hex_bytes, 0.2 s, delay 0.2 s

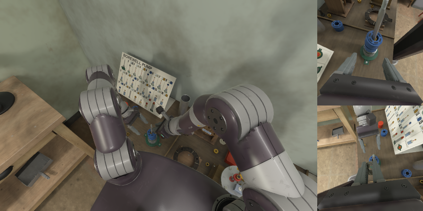R -10 663 311, -50 80 33, 54 -1 84, 18. L -100 806 382, 59 73 -34, -49 0 -87, 76. Base. Head 24 56. Camera 922, 0 83 56, 100 0 0

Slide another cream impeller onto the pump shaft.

800800800800800800DF48CE7F58B2795818849317800800800800800
